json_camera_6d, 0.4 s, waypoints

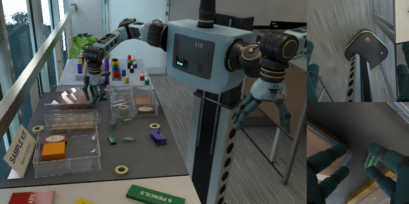R -283 -15 1395, -10 90 42, 73 35 -58, 26, tips 19 -22 130, 19 20 130, -19 20 130, -19 -21 130. L 298 62 811, -4 91 42, -100 -7 5, 112, tips 19 66 131, 19 -66 131, -19 -66 131, -19 66 131. Base. Camera 1451, 4 -91 -42
{"right": {"position": [-0.283, -0.015, 1.395], "rotation": [0.674, -0.247, 0.696, 0.732, 0.352, -0.584], "gripper": 0.026, "thumb": [0.019, -0.022, 0.130], "index": [0.019, 0.020, 0.130], "middle": [-0.019, 0.020, 0.130], "ring": [-0.019, -0.021, 0.130]}, "left": {"position": [0.298, 0.062, 0.811], "rotation": [-0.077, 0.418, -0.905, -0.996, -0.069, 0.053], "gripper": 0.112, "thumb": [0.019, 0.066, 0.131], "index": [0.019, -0.066, 0.131], "middle": [-0.019, -0.066, 0.131], "ring": [-0.019, 0.066, 0.131]}, "base": [0.000, 0.000, 0.000]}

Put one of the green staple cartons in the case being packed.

{"right": {"position": [-0.269, 0.002, 1.364], "rotation": [0.844, -0.194, 0.501, 0.535, 0.378, -0.755], "gripper": 0.029, "thumb": [0.019, -0.023, 0.131], "index": [0.019, 0.022, 0.131], "middle": [-0.019, 0.022, 0.131], "ring": [-0.019, -0.023, 0.131]}, "left": {"position": [0.297, 0.062, 0.811], "rotation": [-0.077, 0.419, -0.905, -0.996, -0.070, 0.053], "gripper": 0.112, "thumb": [0.019, 0.066, 0.131], "index": [0.019, -0.066, 0.131], "middle": [-0.019, -0.066, 0.131], "ring": [-0.019, 0.066, 0.131]}, "base": [0.000, 0.000, 0.000]}
